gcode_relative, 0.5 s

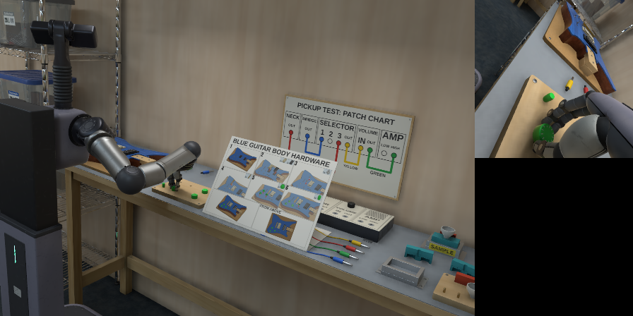R 310 -326 31, 1 0 -100, 36 93 0, 17, tips 13 23 104, 20 52 105, 5 53 105, -8 34 51. Base. Camera -936 -1417 655, 80 52 -28, 56 -82 8

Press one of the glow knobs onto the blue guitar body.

G91 G1 X0.5 Y46.0 Z41.3 A-0.2 B0.4 C0.0 S1.9
M100 (ring) 0.0 1.0 -1.8
